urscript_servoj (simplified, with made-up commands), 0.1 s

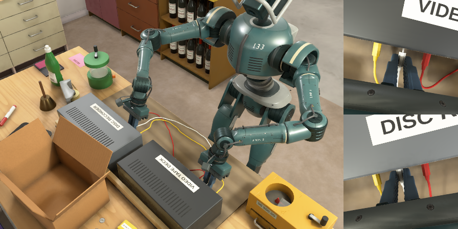R joints 84 33 -90 79 -109 73 -131, 608 -180 58, 34 -1 -94, 0 -100 1, 11. L joints 84 43 -89 83 75 -72 41, 590 243 58, 30 -1 -95, -2 -100 1, 11. Torso joints 410. Base. Camera 1202 750 1133, -49 -55 -68, -74 68 -2
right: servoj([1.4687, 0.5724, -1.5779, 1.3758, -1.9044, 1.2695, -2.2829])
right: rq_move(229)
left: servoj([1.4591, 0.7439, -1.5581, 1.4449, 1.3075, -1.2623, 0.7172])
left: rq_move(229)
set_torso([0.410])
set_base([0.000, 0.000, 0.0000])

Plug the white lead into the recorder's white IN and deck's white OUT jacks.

right: servoj([1.4690, 0.5681, -1.5775, 1.3668, -1.9042, 1.2676, -2.2873])
right: rq_move(255)
left: servoj([1.4586, 0.7411, -1.5574, 1.4379, 1.3066, -1.2587, 0.7141])
left: rq_move(254)
set_base([0.000, 0.000, 0.0003])
